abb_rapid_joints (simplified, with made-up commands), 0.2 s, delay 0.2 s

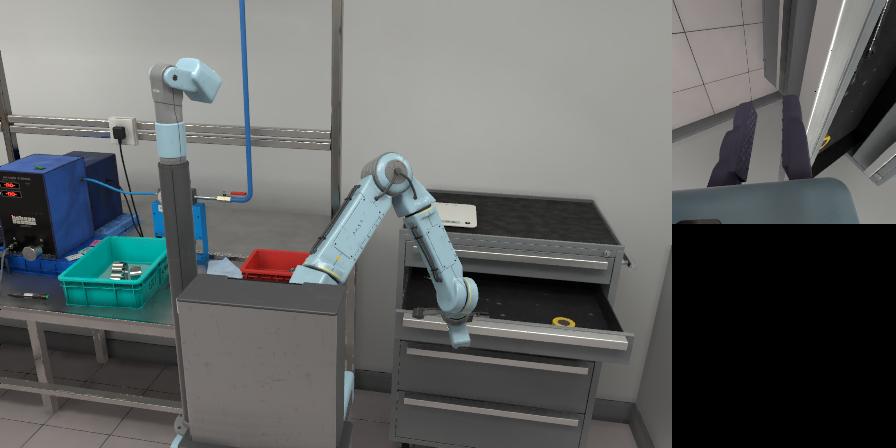R joints 25 46 -40 126 87 63 -88, 401 -340 90, 57 -2 -82, 79 26 55, 23. Torso joints 501. Base. Camera -994 -258 899, 92 15 -35, 17 -99 1
MoveAbsJ [24.8,45.9,-40.0,125.9,87.0,63.1,-87.5], v10, fine, tool0;
g_MoveTo 23.5;
Set_torso [501.3];
Set_base [0.0,0.0,0.0];

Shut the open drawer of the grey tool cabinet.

MoveAbsJ [22.7,50.4,-38.4,121.2,90.7,61.9,-84.5], v150, fine, tool0;
g_MoveTo 24.0;
Set_base [0.0,0.1,0.0];
